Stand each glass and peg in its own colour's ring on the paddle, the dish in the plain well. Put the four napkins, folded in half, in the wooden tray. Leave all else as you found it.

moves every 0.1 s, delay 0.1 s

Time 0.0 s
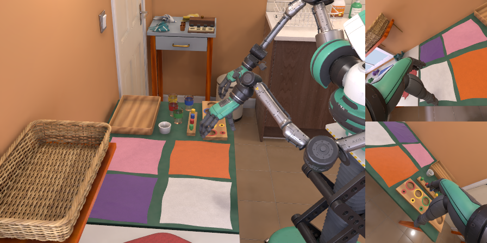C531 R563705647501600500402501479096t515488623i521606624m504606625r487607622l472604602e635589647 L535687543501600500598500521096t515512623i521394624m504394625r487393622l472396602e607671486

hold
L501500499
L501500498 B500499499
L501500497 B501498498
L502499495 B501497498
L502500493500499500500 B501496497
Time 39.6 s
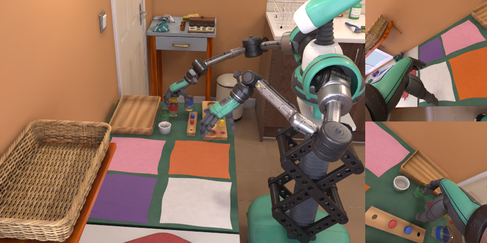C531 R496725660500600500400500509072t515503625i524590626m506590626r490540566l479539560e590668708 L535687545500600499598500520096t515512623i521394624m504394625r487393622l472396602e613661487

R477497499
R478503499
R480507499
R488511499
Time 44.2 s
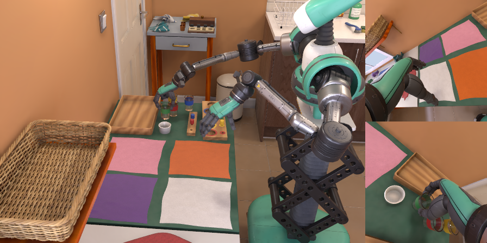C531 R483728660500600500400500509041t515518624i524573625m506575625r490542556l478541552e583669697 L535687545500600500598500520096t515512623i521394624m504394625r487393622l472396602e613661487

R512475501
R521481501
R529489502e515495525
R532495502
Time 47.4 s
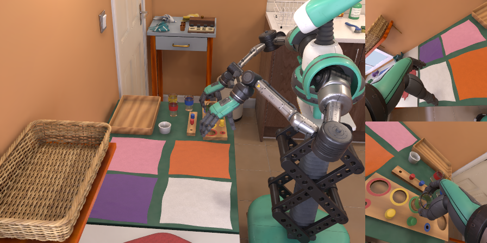C531 R538731664500600500400500509041t515518624i524573625m506575625r489543556l478542551e615668729 L535687545500600499598500520096t515512623i521394624m504394625r487393622l472396602e613661487

R500503500
R500503500
R500503500t501518496i500492498m499491498e499498500
R500503500e499498500
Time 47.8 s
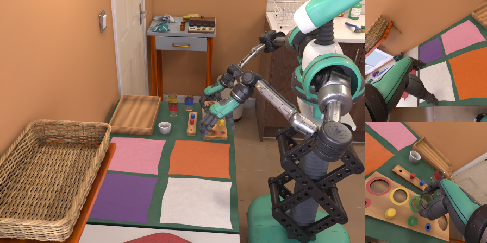C531 R539732664500600500400500509041t515518624i524573625m506575625r489543556l478542551e615669729 L535687545500600499598500520096t515512623i521394624m504394625r487393622l472396602e613661487

R500503500e499500500
R500504499e500502500
R500503500e500501500
R500502500
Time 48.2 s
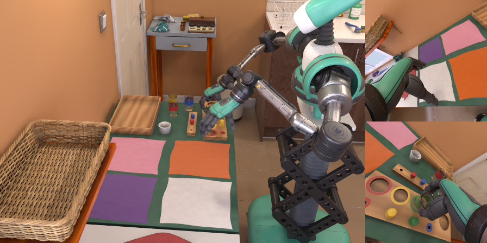C531 R539734664500600500400500509041t515519624i524574625m506575625r489543556l478542551e615668729 L535687545501600500598500520096t515512623i521394624m504394625r487393622l472396602e613661487

R500502500
R500502500
hold
R500500500
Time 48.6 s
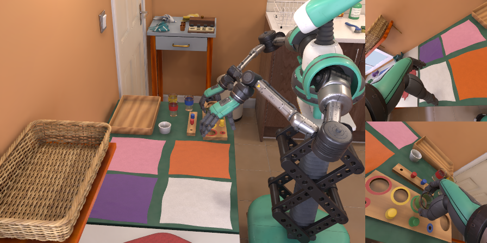C531 R538734664500600500400500509041t515519624i524574625m506575625r489543556l478542551e614669728 L535687545500600500598500520096t515512623i521394624m504394625r487393622l472396602e613661487

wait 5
Rt501516497i499492499m500491498
R501500500t500508499i499496500m500496499
Rt500499500i500501500m500500501
Rm500501500
Rt500498500i500501500m500501500
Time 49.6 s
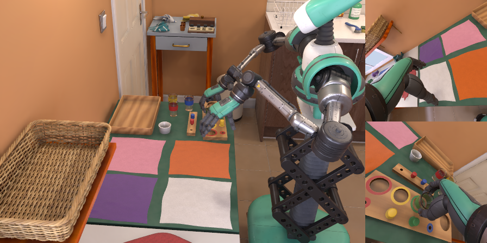C531 R538734664500600500400500509043t515517624i524575625m506576626r489543556l478542551e614669729 L535687545500600500598500520096t515512623i521394624m504394625r487393622l472396602e613661487

Rt500498500i500502500m500502499
Rt500497500i500503500m500503500
Rt500492500i500509500m500508500r500499502l500499501
Rt500492500i500509500m500508500r500498506l501497503
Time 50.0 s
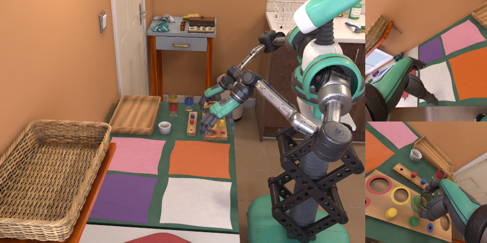C531 R539734664500600500400500509049t515515624i524578625m506579626r489543556l478542551e615669729 L535687545500600499598500520096t515512623i521394624m504394625r487393622l472396602e613661487

Rr500498504l501498506
Ri499503500r500499507l501499504
Rr500499505l500500502
Rr500499505l500500502
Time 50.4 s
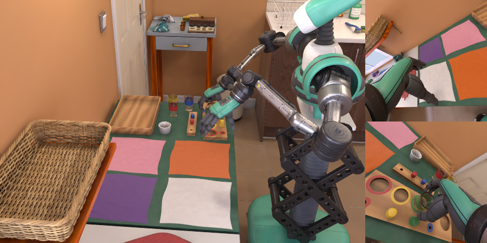C531 R539734664500600500400500509063t515508624i524586625m506586625r490541563l478540556e615669729 L535687545500600499598500520096t515512623i521394624m504394625r487393622l472396602e613661487

Rr500500502
hold
Rl501500502
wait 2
R500496500l500499501
R500490500
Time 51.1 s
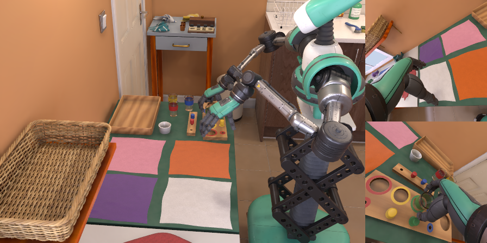C531 R539734664500600500400500509064t515507624i523586625m506586625r490541566l479540559e615669729 L535687545500600499598500520096t515512623i521394624m504394625r487393622l472396602e613661487

R500485500
R500482500
R500482500
R500483500
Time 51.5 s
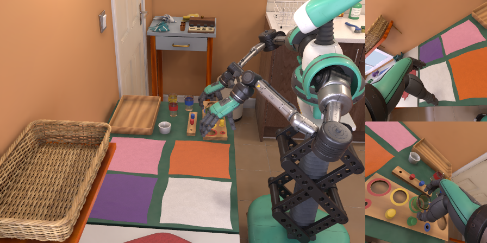C531 R539729663500600500400500509064t515507624i523586625m506586625r490541566l478539560e615667729 L535687545500600499598500520096t515512623i521394624m504394625r487393622l472396602e613661487

R500488500
hold
hold
R499500500t500501500i500499500m500499500
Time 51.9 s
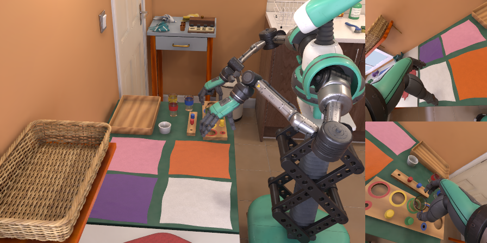C531 R538724664500600500400500510064t515507624i523586625m506586625r490541566l478539560e615665730 L535687545500600500598500520096t515512623i521394624m504394625r487393622l472396602e613661487

R497498500t500507500i500494500m500494500
R493496499500500501500t500512500i500488500m500488500
R488494498t500502500i500496500m500495500
R484494498t500505500i500498500m500498499l501500499
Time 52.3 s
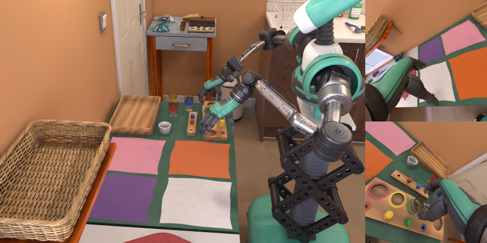C531 R537723663500600500400500509052t515513624i523580625m506580626r490541566l478539560e614666729 L535687545500600499598500520096t515512623i521394624m504394625r487393622l472396602e613661487

R480495497t499500500i500498500m500498500l501500500
R477497496t500504500i500495500m500495500
R475498495t500504500i500495500
R475500494t500505500i500498500m500499500e482500488
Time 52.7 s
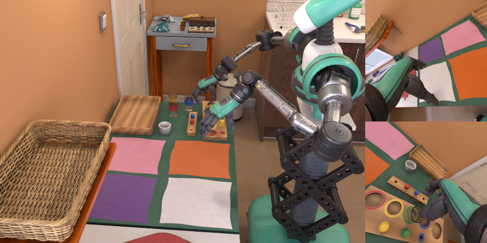C531 R529722662500600500400500509045t515516624i523576625m506576625r490541566l479539559e609666726 L535687545500600499598500520096t515512623i521394624m504394625r487393622l472396602e613661487

R477503494t501511498i500495499m500496498r500500498l500501498
R478506496t500501500i500499500m500499500r500499500l500501500
R484513497r500500501
R490519498m501502501l500500501
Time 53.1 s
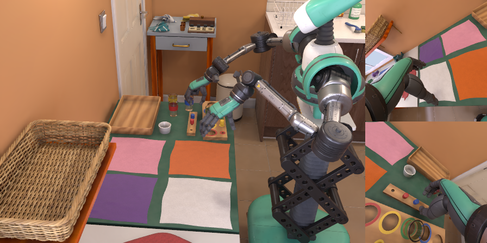C531 R519723660500600500400500509032t516525623i523571625m506572624r490540565l479539558e602667721 L535687545500600499598500520096t515512623i521394624m504394625r487393622l472396602e613660487

R496522499i500501500
R499519500
R500515500
R500510500
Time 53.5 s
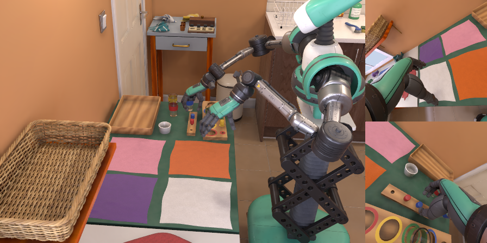C531 R516731659500600500400500509038t515521624i524573625m507573625r490540566l478540559e601671718 L535687545500600499598500520096t515512623i521394624m504394625r487393622l472396602e613660487

hold
R501502500
hold
hold
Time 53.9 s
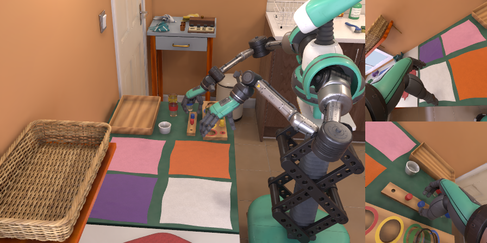C531 R516734659499600500400499509038t515520624i524573625m507574625r490540566l478540559e601672718 L535687545500600500598500520096t515512623i521394624m504394625r487393622l472396602e613660487

hold
R500502501
R500505501
R500508501
R500509500
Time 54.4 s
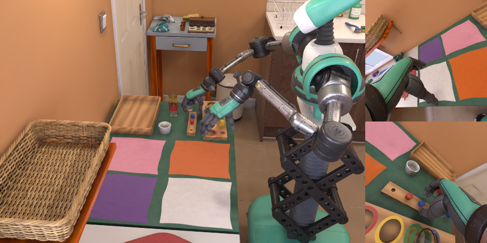C531 R516735659499600500400499509038t515520624i524573625m507574625r490540566l478540559e601672718 L535687545500600500598500520096t515512623i521394624m504394625r487393622l472396602e613660487

R500510500
R500510500501499499500
R500509500
R500506500500500500500
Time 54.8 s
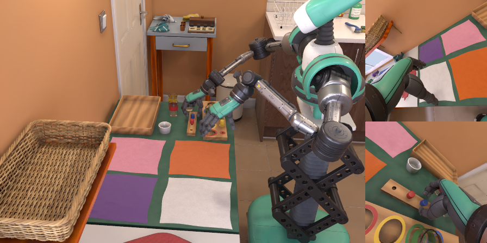C531 R516739660500600500400500509038t515520624i524573625m507574625r490540566l478540559e601674717 L535687545500600499598500520096t515512623i521394624m504394625r487393622l472396602e613660487

R500503500
hold
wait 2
Rt500505500i500496500m500495500
hold
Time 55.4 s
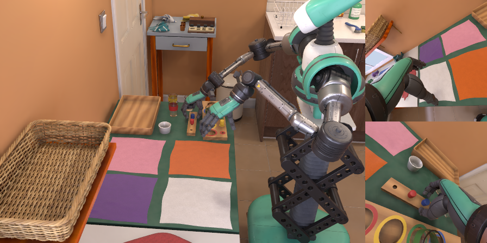C531 R516741659500600500400500509038t515520624i524573625m507574625r490540566l478540559e601675717 L535687545500600499598500520096t515512623i521394624m504394625r487393622l472396602e613660487

Rt500505500i500496500m500495500
Rt500504500i500495500m500495500
Rt500504500m500495500
Rt500504500i500495500m500495500
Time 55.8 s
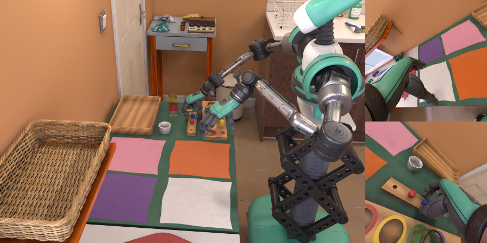C531 R516741659500600500400500509027t515526624i524568625m507567625r490540566l478540559e601675717 L535687545500600499598500520096t515512623i521394624m504394625r487393622l472396602e613660487

Rt500504500i500495500m500495500
Rt500504500i500495500m500495500
Rt500504500i500495500m500495500
Rt500499500i500495500m499500500
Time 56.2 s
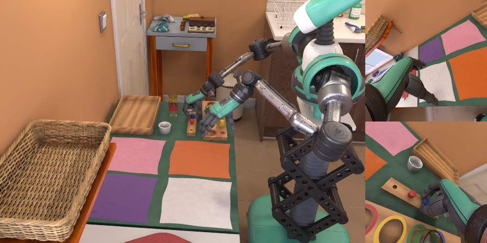C531 R516741660500600500400500509017t515530625i524562625m507562626r490540566l478540559e601675717 L535687545500600499598500520096t515512623i521394624m504394625r487393622l472396602e613660487

Ri500495500
Ri500495500
Ri500495500
Ri500495500
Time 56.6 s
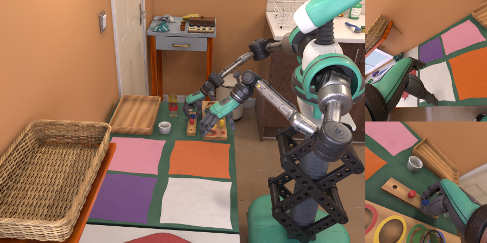C531 R516741660500600500400500509015t515529625i524556626m506562626r490540566l478540559e601675717 L535687545500600499598500520096t515512623i521394624m504394625r487393622l472396602e613660487

Rt500506499i500499499m500497499r500500499
Rt501511497i499497498m500494498r500500497l501500498
Rt501516496i499495498m500492497
Rt500512497i499496499r500500497l501500497
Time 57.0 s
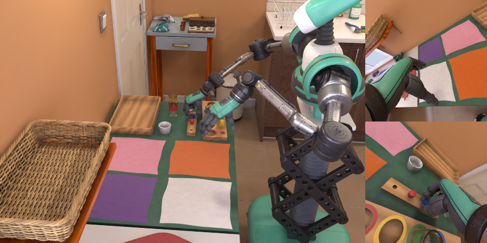C531 R516741660500600500400500509010t516532624i523552625m506561625r490540565l479540559e601675717 L535687545500600499598500520096t515512623i521394624m504394625r487393622l472396602e613660487

Ri499497499r500500497
Rm500490496l501500498
Rt500511497i499498499r500500497l500500498
Rl500500498
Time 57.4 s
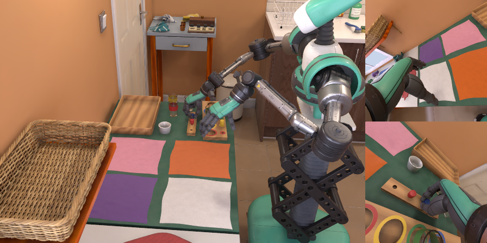C531 R516741660500600500400500509007t516534624i523550624m506561626r490540562l479540556e601675717 L535687545500600499598500520096t515512623i521394624m504394625r487393622l472396602e613660487

Rt500512496m499490496r500501497l500500498
R501499500r500501497l500501498
R501496500l500501498
R500493500t499512496m500489495r500501498l500501498
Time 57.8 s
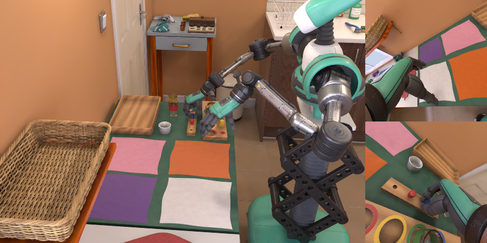C531 R516741660500600501400500509006t516535624i522550624m505561626r490541558l478540553e601675717 L535687545500600499598500520096t515512623i521394624m504394625r487393622l472396602e613660487

R500491500
R501490500e499493503
R501489500r500501499l500501499
R500490500
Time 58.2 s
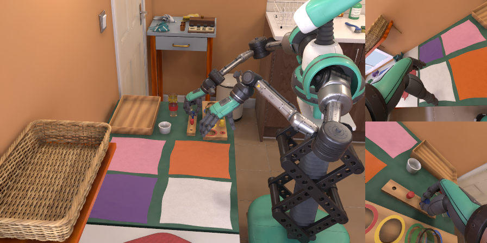C531 R517737660500600500400500509006t516535624i522550624m506561626r490542557l478541551e601673717 L535687545500600499598500520096t515512623i521394624m504394625r487393622l472396602e613660487

R500492500
R501495500499500499500
hold
R500499500
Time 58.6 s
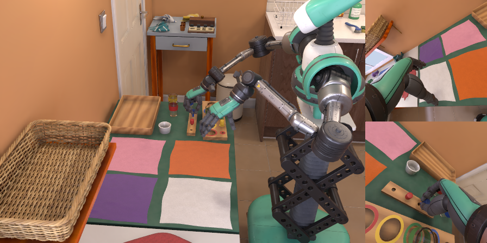C531 R517734660501600500400501509006t516535624i522550624m506561626r490542556l478542551e601672718 L535687545500600500598500520096t515512623i521394624m504394625r487393622l472396602e613660487

hold
hold
R500496500
R501492500t498512496m500488495r499501500
R501487500501500501500
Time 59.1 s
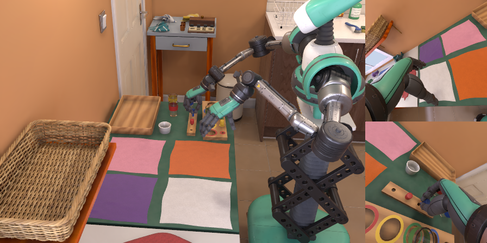C531 R517733659501600500400501509006t516535624i522550624m506561626r490542556l478542551e601671718 L535687545500600499598500520096t515512623i521394624m504394625r487393622l472396602e613660487

R501483501
R501478501501500500500
R503476501501500500500
R509475504502500500500i500499500
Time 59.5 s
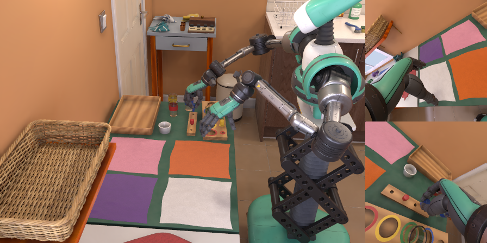C531 R517726660500600501400500509006t515534624i522550624m507561626r490543556l478542551e601669719 L535687545500600499598500520096t515512623i521394624m504394625r487393622l472396602e613660487

R515476508
R522484511502500500500
R527493514
R529499515501500500500e523491517
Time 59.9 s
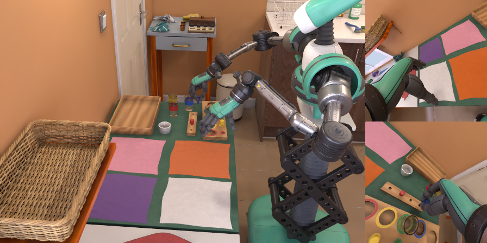C531 R524718663499600504400499509006t515534624i523550624m507561626r490543556l478542551e605666724 L535687545501600500598500520096t515512623i521394624m504394625r487393622l472396602e613660487

R529500515501500500500
R529500515502500500500
R529500515
R529500515502500500500
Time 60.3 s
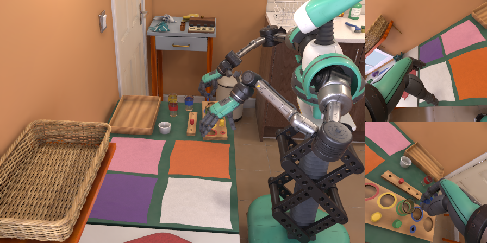C531 R536718670498600506400498509006t515534624i523550624m507561626r490543556l478542551e615662731 L535687545501600500598500520096t515512623i521394624m504394625r487393622l472396602e613661487

R529501515
R529504515502500500500
R526508514
R519517510
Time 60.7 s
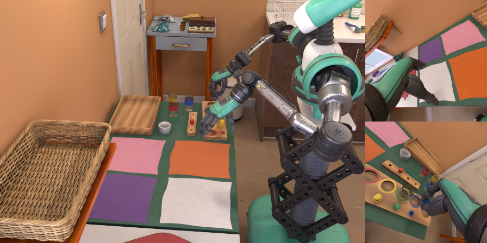C531 R548719676498600508400497509006t515534624i523550624m507561626r490543556l478542551e627659736 L535687545500600500598500520096t515512623i521394624m504394625r487393622l472396602e613660487

R512525506501500500500
R505529503t498511497i501500500m499487494
R501527501
R500523500
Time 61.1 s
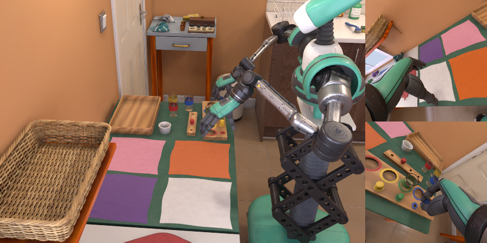C531 R553729679498600509400497509006t515534624i523549624m506561626r490543556l478542551e632659737 L535687545500600500598500520096t515512623i521394624m504394625r487393622l472396602e613660487

R500518500
R500514500t500512496i498497499m499489495
R500510500
R500505500
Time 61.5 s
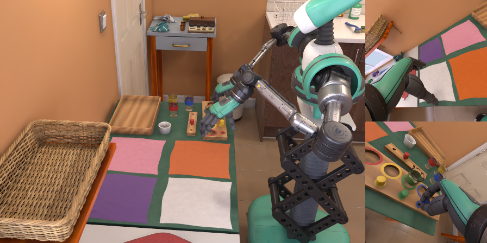C531 R553736679498600509400497509006t515534624i523549624m506561626r490543556l478542551e631662736 L535687545500600499598500520096t515512623i521394624m504394625r487393622l472396602e613661487

hold
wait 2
R500500500t499512496i500499499m500488494
R500501500
R500503499
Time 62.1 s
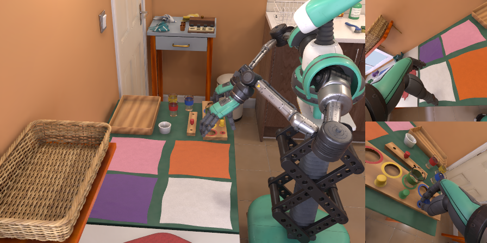C531 R553737679498600509400497509006t515534624i522548624m506561626r490543556l478542551e630663736 L535687545500600499598500520096t515512623i521394624m504394625r487393622l472396602e613661487

R501503499
R501504500
R500504500
R500505500
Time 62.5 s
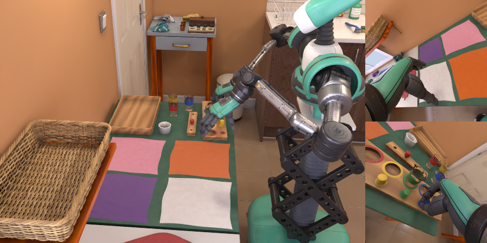C531 R553738679498600509400497509006t515534624i522549624m506561625r490543556l478542551e630663736 L535687545500600499598500520096t515512623i521394624m504394625r487393622l472396602e613661487

R500504500
R500504500
R500504500
R500504500
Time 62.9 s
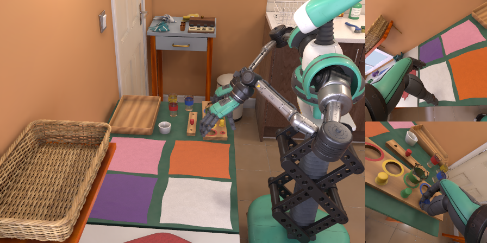C531 R553740679498600509400497509006t515534624i522549624m506561625r490543556l478542551e630664735 L535687545500600499598500520096t515512623i521394624m504394625r487393622l472396602e613661487

R500504500
R500503500e497498500
R500499500e500500500
hold
